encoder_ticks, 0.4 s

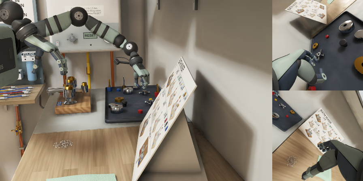R joints 158 51 61 137 73 -9 -7, 403 -209 248, 0 0 -100, 100 0 0, 81, tips 13 -10 103, 18 89 104, 3 90 105, -11 90 102. L joints 118 23 -3 66 -31 -32 -49, 623 286 65, -1 0 -100, -68 73 1, 13, tips 14 -21 91, 14 -58 92, 5 -37 62, -8 -34 56. Torso joints 766. Base. Camera 804 -1101 433, -14 96 -26, 99 14 -2
3841,2627,2738,3607,2879,1943,1964,81,13,-10,103,18,89,104,3,90,105,-11,90,102,3386,2312,2015,2795,1691,1685,1491,13,14,-21,91,14,-58,92,5,-37,62,-8,-34,56,766,0,0,2048

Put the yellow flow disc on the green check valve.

3843,2628,2739,3609,2880,1942,1965,81,13,-10,103,18,89,104,3,90,105,-11,90,102,3234,2322,2101,2565,1732,1639,1561,14,14,-21,91,14,-58,92,5,-37,63,-8,-34,56,766,0,0,2048
